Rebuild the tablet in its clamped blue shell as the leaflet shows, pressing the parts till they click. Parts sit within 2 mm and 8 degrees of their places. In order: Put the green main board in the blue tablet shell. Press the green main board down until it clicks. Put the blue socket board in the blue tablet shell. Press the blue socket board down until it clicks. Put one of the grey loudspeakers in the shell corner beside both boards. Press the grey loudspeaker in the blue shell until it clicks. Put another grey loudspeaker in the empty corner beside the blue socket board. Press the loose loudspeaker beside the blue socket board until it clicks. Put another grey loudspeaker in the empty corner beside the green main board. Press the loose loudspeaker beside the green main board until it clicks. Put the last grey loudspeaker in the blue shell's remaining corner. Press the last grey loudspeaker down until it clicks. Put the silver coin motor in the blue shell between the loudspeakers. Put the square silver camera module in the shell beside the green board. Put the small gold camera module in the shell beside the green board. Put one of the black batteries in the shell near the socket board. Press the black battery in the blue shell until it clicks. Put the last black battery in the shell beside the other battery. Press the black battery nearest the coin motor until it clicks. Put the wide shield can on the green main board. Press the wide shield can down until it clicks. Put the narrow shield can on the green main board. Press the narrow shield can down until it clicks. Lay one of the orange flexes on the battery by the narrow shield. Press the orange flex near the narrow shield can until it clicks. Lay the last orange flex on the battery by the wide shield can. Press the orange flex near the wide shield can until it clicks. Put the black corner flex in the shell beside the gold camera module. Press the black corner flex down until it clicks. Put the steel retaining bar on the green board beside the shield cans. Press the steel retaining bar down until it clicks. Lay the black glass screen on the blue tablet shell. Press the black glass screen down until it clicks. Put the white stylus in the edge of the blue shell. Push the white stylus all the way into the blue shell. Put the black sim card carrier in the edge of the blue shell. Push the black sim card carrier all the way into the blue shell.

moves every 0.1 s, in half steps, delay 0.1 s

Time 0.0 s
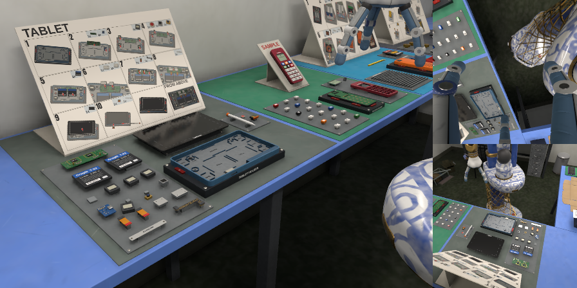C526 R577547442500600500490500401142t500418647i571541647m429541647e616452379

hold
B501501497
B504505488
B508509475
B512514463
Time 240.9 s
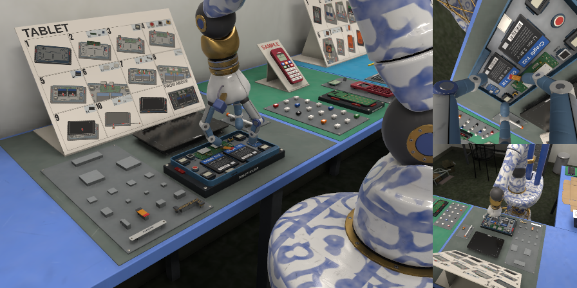C526 R512591445520598508426510566068t500458644i536521644m464521644e530477386

R501518498499500497500
R500514500
R500508500
hold
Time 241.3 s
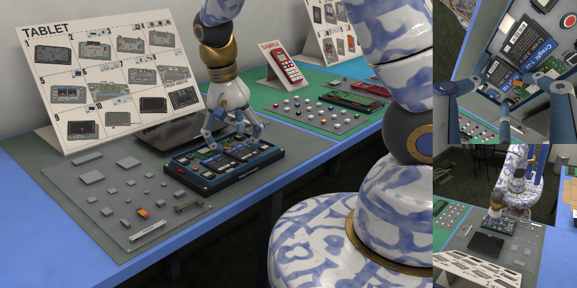C526 R513594445521597507426511566068t500458644i536521644m464521644e528478387

R503500504
R504500509
R505502512
R505502512
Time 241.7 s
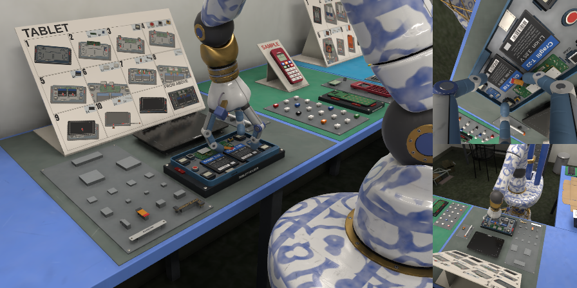C526 R513594446521598507426511566069t500458644i538521644m464521644e528478388

Ri497501501
Ri495501501
Ri493502501
R501500503
R502492501i492502500
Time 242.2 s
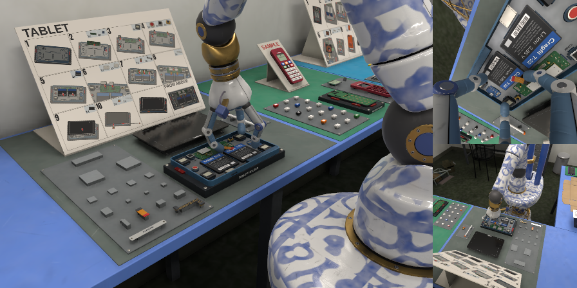C526 R513594447520598507425511566070t500458644i541520644m464521644e528478389

R500484500
R499478497i500499500
R500480500i502499500
R500488500
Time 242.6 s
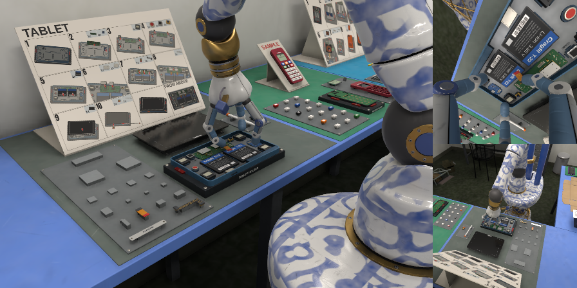C526 R513591447521598507426511566067t500458644i534521645m464521644e530477387

hold
hold
hold
R497500494495500506500
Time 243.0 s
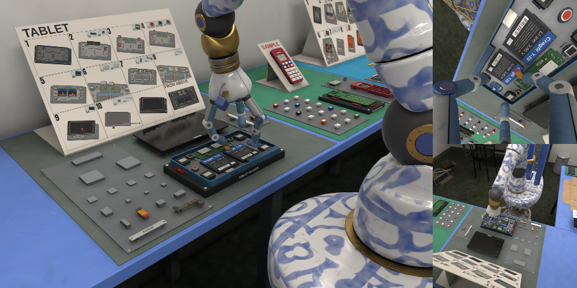C526 R513590447521597507426511566067t500458644i536521645m464521644e530477387

R492500489487500511500
R491498486481502515500
R489500483477502517500
R488500480475502521500
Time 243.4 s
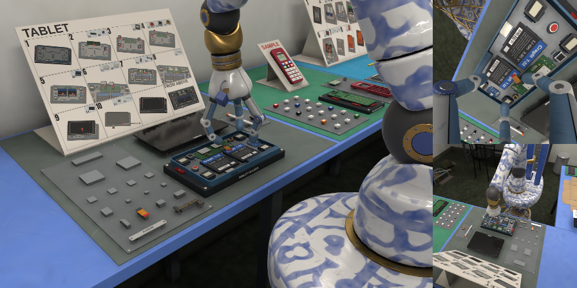C526 R511590443511599496425512565067t500458644i536521645m464521644e533477390

R486500479475502521500
R486500484478502520500
R489504487482502518500
R496510491487500511500
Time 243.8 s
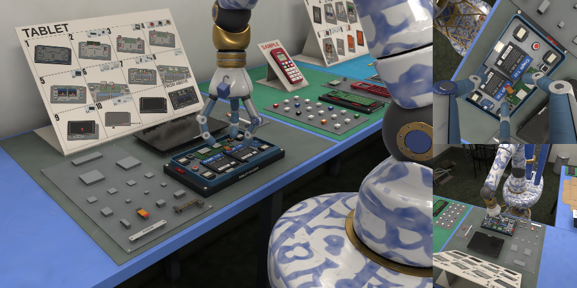C526 R508591439498598480425511565067t500458644i536521645m464521644e536477395

R498516495
R498516499
R500514500
R500508500
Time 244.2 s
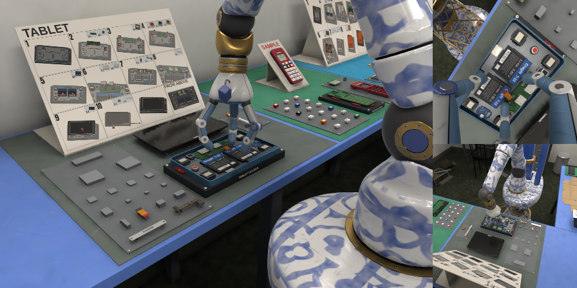C526 R508594439496597478424511564067t500458644i536521645m464521644e535478397

hold
R496500498
R493500496
R491498495
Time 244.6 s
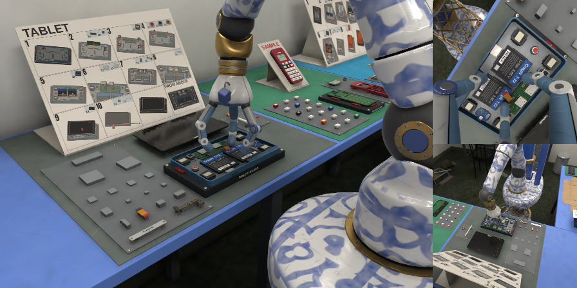C526 R507594438496597478424511564067t500458644i536521645m464521644e535479397

R491498495
hold
R496500498
Rm501502500
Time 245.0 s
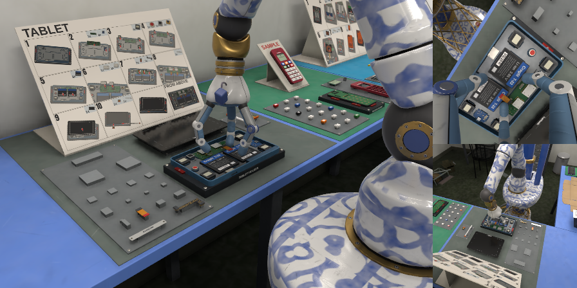C526 R506594438496597478424511564067t500458644i536521645m463519644e535478396

R498498499m501503500
R500490500
R502482501
R504478502
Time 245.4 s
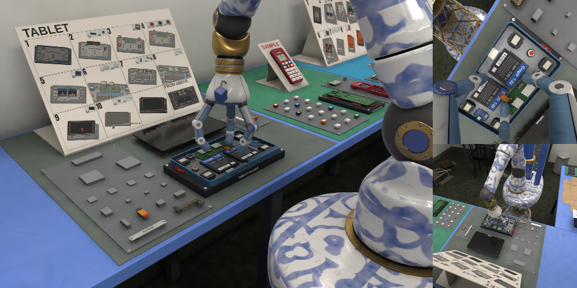C526 R506593438496597478424511564068t500458644i536521645m463521644e535478396

R502482501m500499500
R502488501
hold
hold
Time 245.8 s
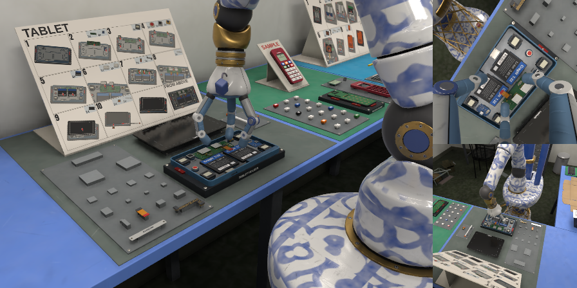C526 R506589438496597478424511564068t500458644i536521645m463521644e537477395

hold
R494500511507500504500
R488500519517502507500
R483500527525502509500
R481500533528502510500
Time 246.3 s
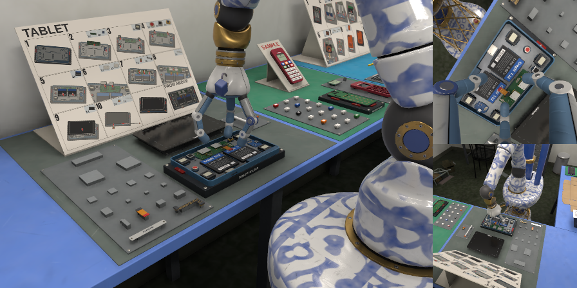C526 R505590440493599485424504565068t500458644i536521645m463521644e538476393

R480500537530502511500
R481502535530502511500
R484506530528502510500
R487510525523502508500
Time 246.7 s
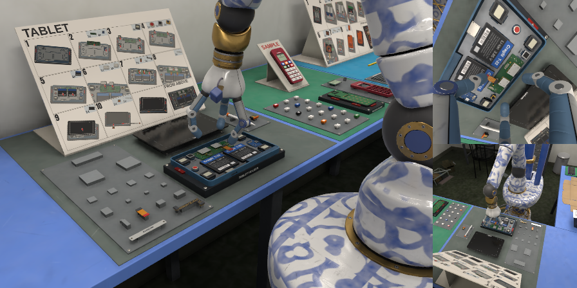C526 R500590449485599506425485565068t500458644i536521645m464521644e539474391

R493516514513502505500
R497520505
R500520500
R500516500
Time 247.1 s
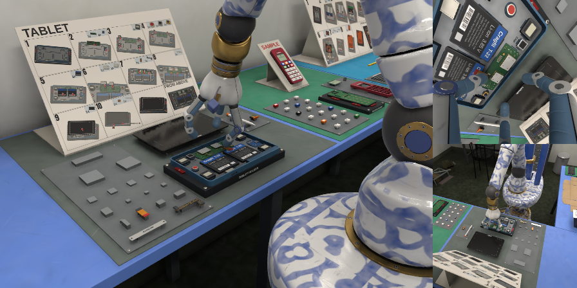C526 R499593451483597514427478564067t500459644i536521645m464521644e538475392

hold
R497512501
Rt500497502
hold
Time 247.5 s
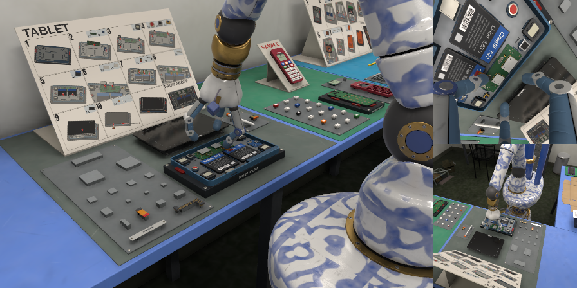C526 R499594451484598514426479564066t500460643i536521645m464521644e537476392

R497508501t500496503
R499500502t500495503
R497488501
R494478490500500500500e502492479
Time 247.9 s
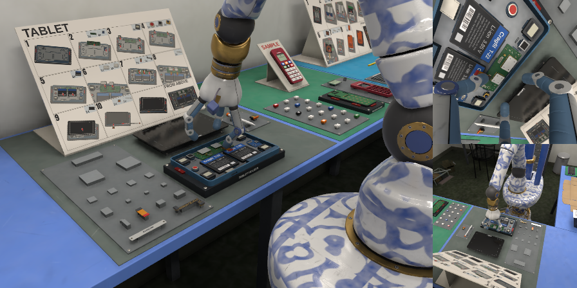C526 R499593451483598514426478564068t500457645i536521645m464521644e537475391

R490474477497500496500t500501498i498499497m502499497e499490472
R479484455493502492500t500508492i493496490m507496490e490492472
R468498436488504489500t500512488i490494489m510494489e480498474
R455506413483504484500t500512489i491495491m510494491
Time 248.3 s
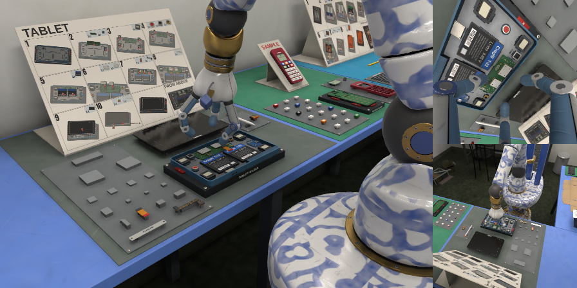C526 R495590443488599509426485566054t500463639i529517637m470517637e535474385

R449510399481504481500t500509494i491495496m509495496
R447510391481504481500i492495499m508495499
R448510389479506480500i490494500m510494500
R448510389479506480500t500503500i495497500m505497500
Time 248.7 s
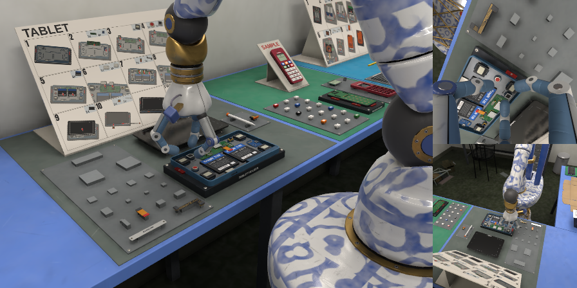C526 R484592420502600496428504570033t500472633i520511633m480511633e527476380

R448510393479504480500t500505499i495497499m505497499
R453510401481504481500t500507499
R458510412484504483500t500505500
R466508428487504486500t500504500i499499500
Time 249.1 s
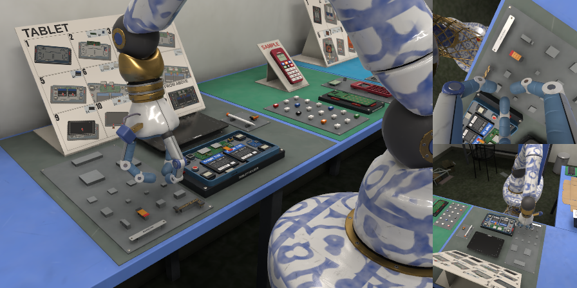C526 R474594400516597484433522570022t500479632i515509632m485509632e518481376

R475506444488502489500t500504500m501500500
R481502463t500502499i497498499m503499499
R487502477495502497500t500507495i489494493m511494493
Rt500501499i498499499m502499499
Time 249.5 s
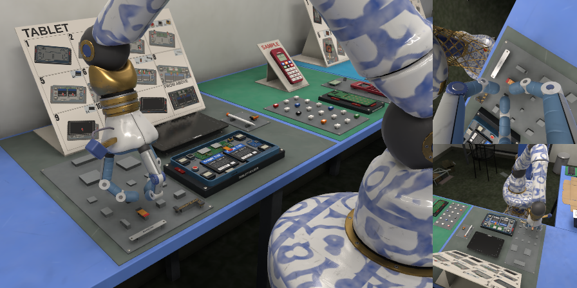C526 R470595391521595478435530570014t500483631i512507631m488507631e514484374

R499500497498500499500t500501501i502502501m498501501
Rm494503504
hold
R500502500i502501501
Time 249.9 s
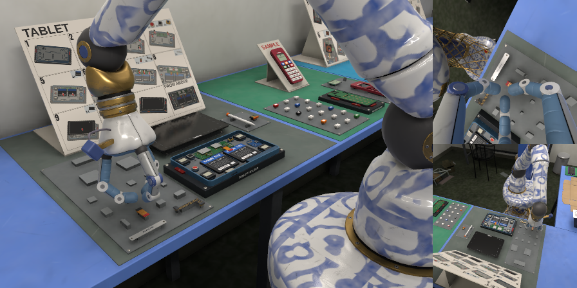C526 R470595390521595478435531570016t500483632i513508632m486508632e514484375

R500512500500498500500
R501524503
R501528503500498500500
R501526503e485514499
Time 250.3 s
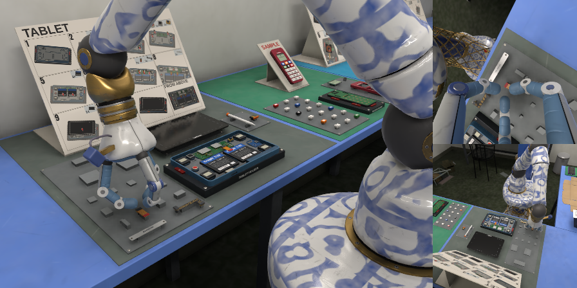C526 R470599391521595478434531569017t500484632i514508632m486508632e512486375

R500522500
R498518499
R500510500
hold
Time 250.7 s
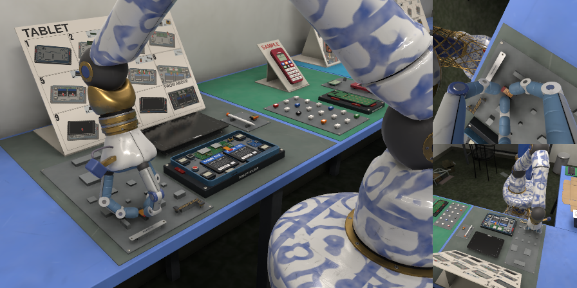C526 R470602391522595478434531569017t500484632i514508632m486508632e510488375

hold
Rt500503500i498499500m502499500
Rt500505500i496498500m504498500
hold
Rt500504500i496497500m504498500
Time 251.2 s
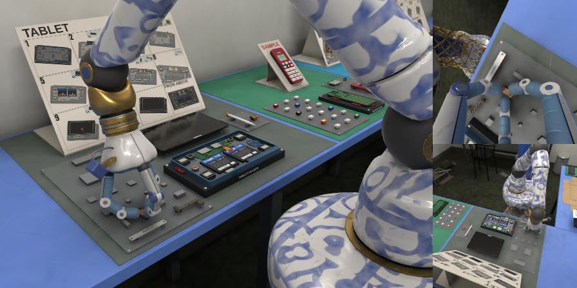C526 R470602391521595478434531569010t500488632i511507632m488507633e510488375

Rt500500499i499499499m501499499
Rt500500499i498499498m502499498
hold
Rt500502500i497499499m503499499
